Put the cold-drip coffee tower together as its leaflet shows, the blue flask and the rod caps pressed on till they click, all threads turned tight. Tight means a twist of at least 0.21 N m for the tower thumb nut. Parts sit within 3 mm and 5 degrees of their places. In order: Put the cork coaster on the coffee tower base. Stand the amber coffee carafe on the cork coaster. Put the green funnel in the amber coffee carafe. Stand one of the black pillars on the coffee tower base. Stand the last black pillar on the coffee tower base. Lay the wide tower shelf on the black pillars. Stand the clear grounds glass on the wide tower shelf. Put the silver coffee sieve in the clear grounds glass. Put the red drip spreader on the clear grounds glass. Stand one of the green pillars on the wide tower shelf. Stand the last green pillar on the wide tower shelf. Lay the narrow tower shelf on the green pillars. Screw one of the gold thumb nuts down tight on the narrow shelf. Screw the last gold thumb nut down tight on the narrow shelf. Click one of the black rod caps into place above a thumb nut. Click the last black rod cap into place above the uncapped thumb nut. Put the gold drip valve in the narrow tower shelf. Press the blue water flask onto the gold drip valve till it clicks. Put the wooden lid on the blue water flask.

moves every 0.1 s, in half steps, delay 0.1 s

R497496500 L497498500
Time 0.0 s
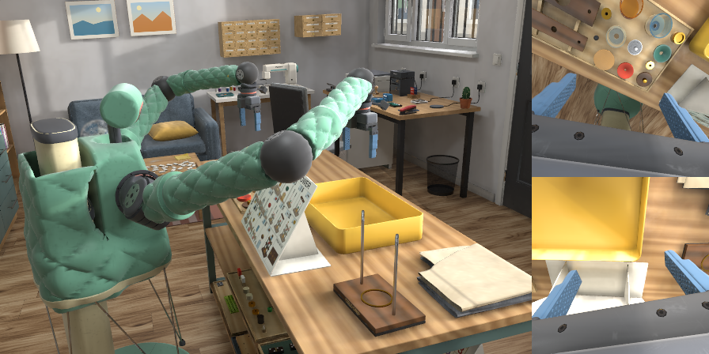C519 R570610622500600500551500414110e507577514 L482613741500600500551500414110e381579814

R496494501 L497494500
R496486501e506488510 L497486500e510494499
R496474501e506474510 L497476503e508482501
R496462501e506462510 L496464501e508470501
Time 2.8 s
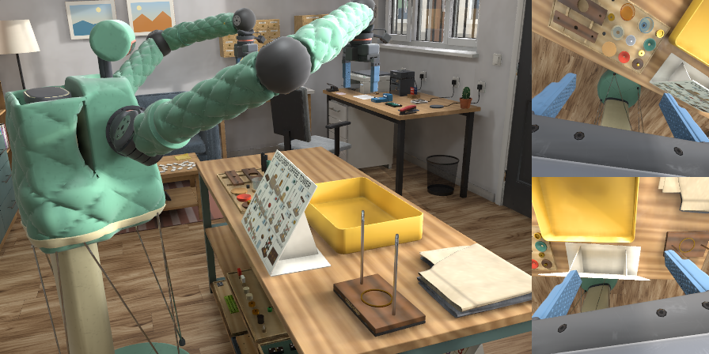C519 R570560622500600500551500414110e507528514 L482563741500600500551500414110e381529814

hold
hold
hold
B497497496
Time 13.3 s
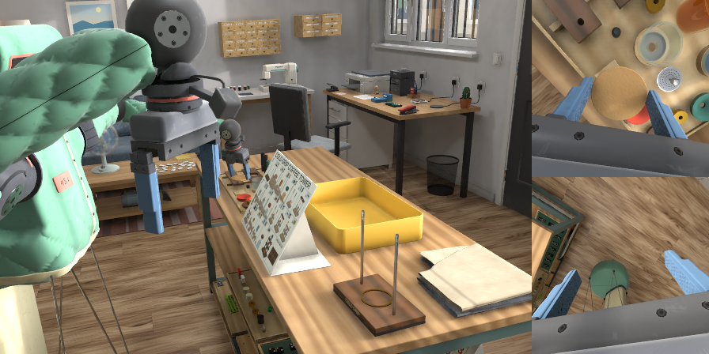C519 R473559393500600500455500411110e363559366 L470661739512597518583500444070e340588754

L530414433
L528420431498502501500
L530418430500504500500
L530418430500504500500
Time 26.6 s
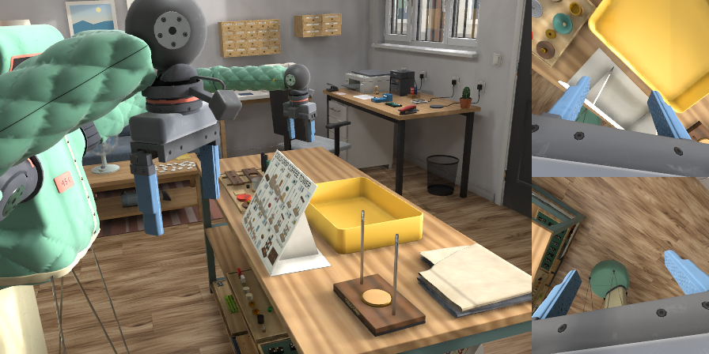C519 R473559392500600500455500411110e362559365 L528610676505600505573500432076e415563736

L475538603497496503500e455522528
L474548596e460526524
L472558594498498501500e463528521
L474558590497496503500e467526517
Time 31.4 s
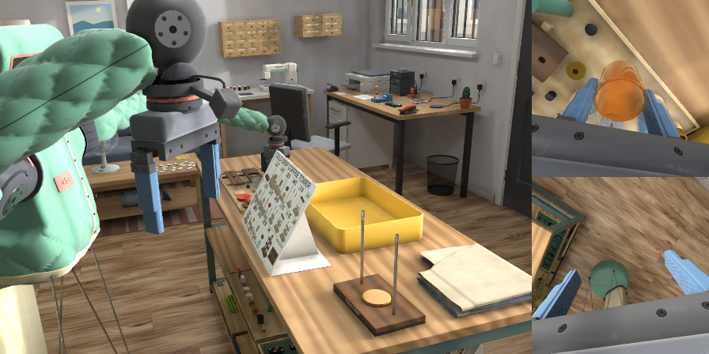C519 R473559393500600500455500411110e363559365 L508669756500600500577500436057e385582750

hold
hold
L499468496
L499440490
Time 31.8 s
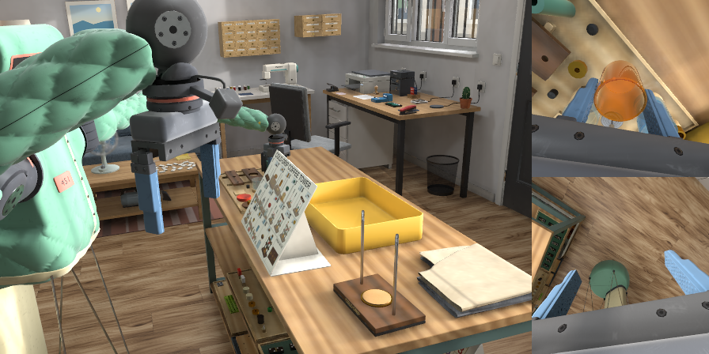C519 R473559393500600500455500411110e363559365 L508666756500600500577500436057e384582750

L503414476
L506406461
L514410439
L519428421
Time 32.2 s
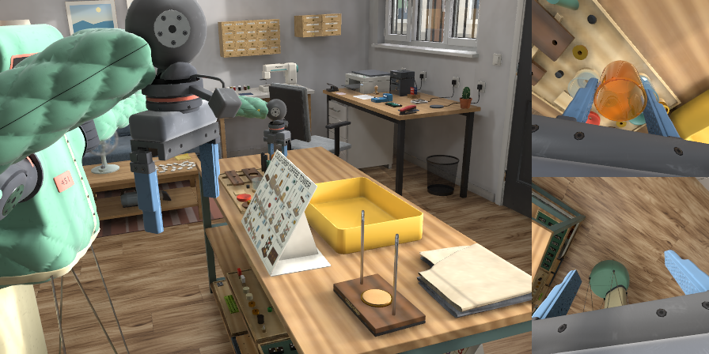C519 R473559393500600500455500411110e363559365 L509648748500600500577500436057e383579750

L523434407500498500500e539478488
L522442408
L522442405
L519444405
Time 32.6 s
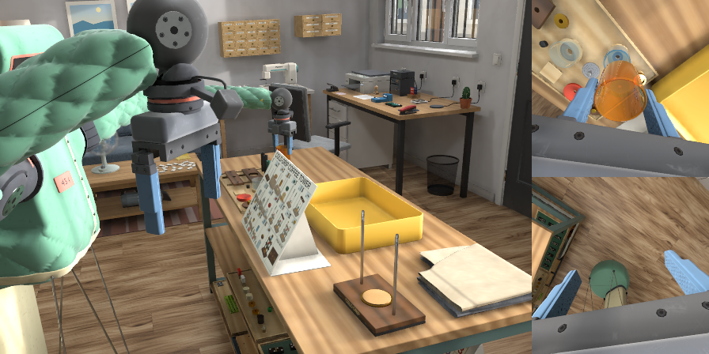C519 R473559393500600500455500411110e363559365 L515635728500600501577500437057e389575748

L520442407500498500500
L520444409
L522442405e560474475
L522442405e559470474
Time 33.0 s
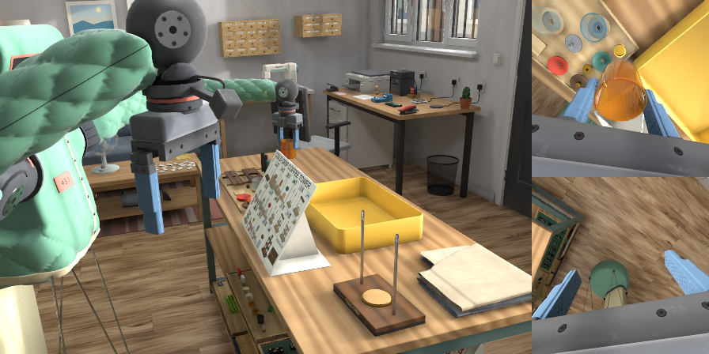C519 R473559393500600500455500411110e363559365 L520624708500600501578501438057e398571745

L522440402499498498500e564470470
L520444407e562472468
L520450407
L524454401498498501500
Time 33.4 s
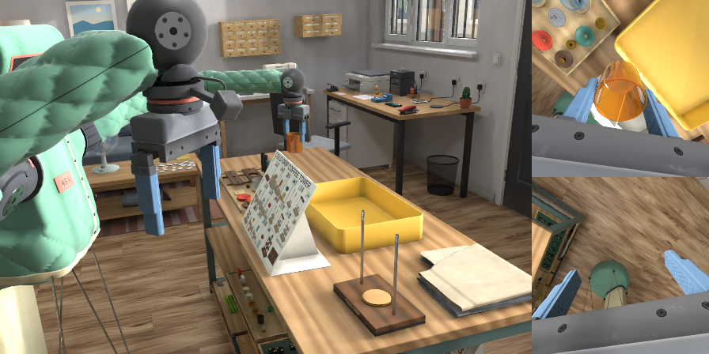C519 R473559393500600500455500411110e363559365 L525612686501600501579500438057e410565739

L522472400
L524486396
L526492394e575482449
L524494396499498498500e573478446
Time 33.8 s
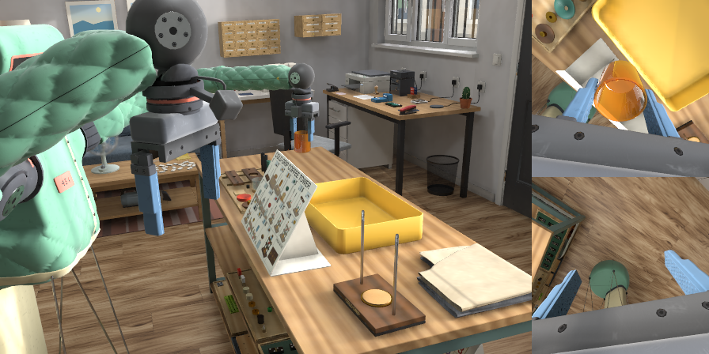C519 R473559392500600500455500411110e363559365 L531609664499600500579501439057e423561731

L523494397
L523494397
L524494396500498500500
L524496393e574484429
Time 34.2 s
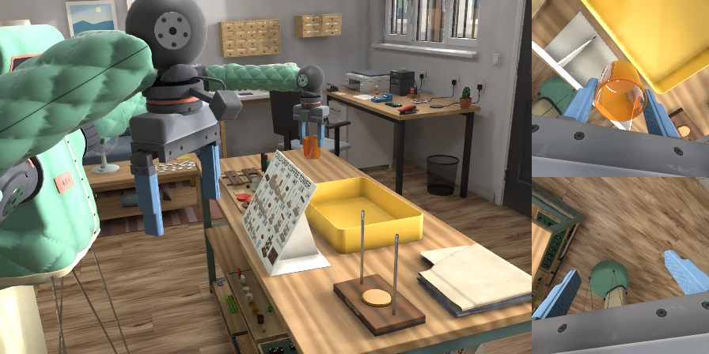C519 R473559392500600500455500411110e362559365 L536608641500600500580501440057e437558720

L524496393
L524494396499498498500
L523496394
L524494396
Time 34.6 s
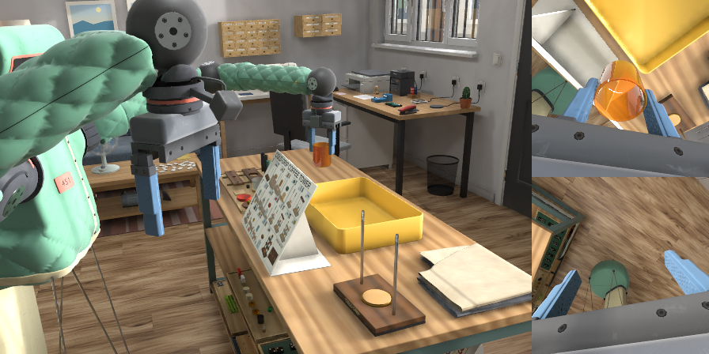C519 R473559392500600500455500411110e362559365 L542608617500600500581501441057e451555705

L524494396500498500500e566490410
L524494396e561490409
L524494398500498497500e559498408
L524494398e558498401
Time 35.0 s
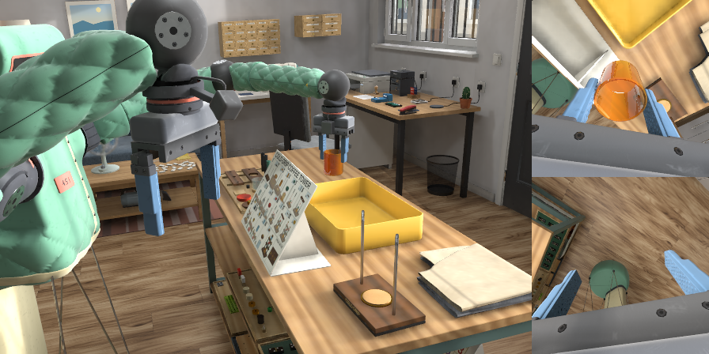C519 R473559392500600500455500411110e362559365 L548607594500600501582501443057e463553688

L524494398
L524494396
L523496394500498500500
L523496397
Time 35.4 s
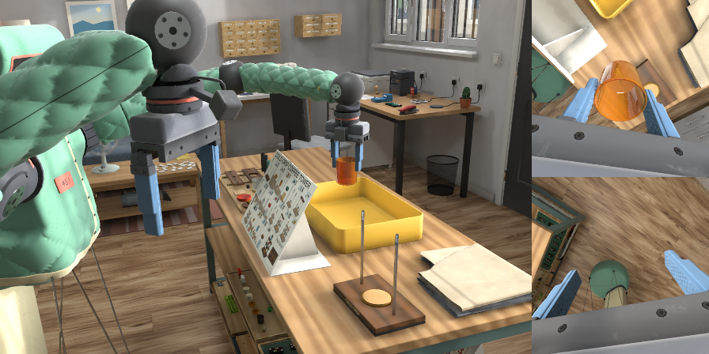C519 R473559392500600500455500411110e362559365 L554607571500600501582501443057e472552668

L523498394499498498500e541504381
L524500396
L524504396
L524514401
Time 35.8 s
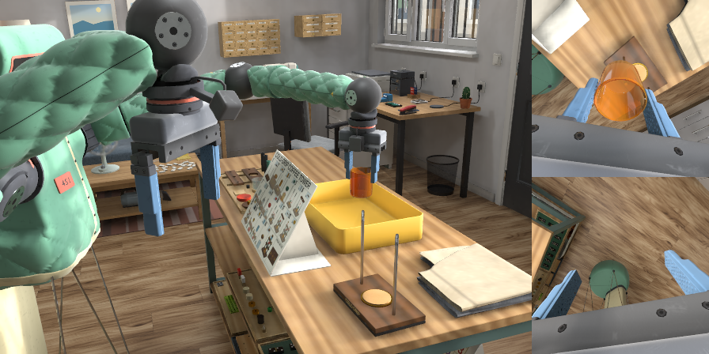C519 R473559392500600500455500411110e362559365 L560608547500600501583501444057e479552646

L518538414
L516564432
L511586454
L505598472
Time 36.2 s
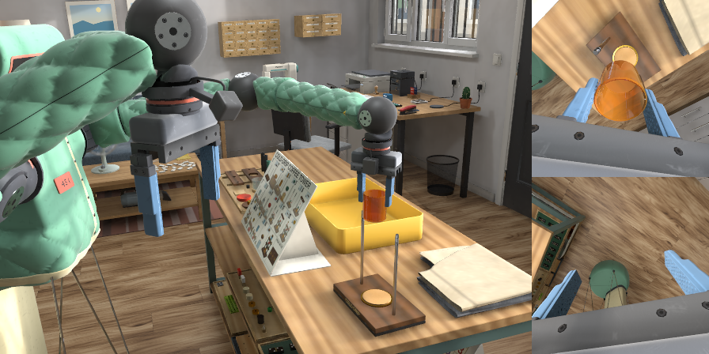C519 R473559392500600500455500411110e363559365 L564621531500600501583501444057e483560629

L503604482
L501608483
L501602489e506564458
L499602496e506564461
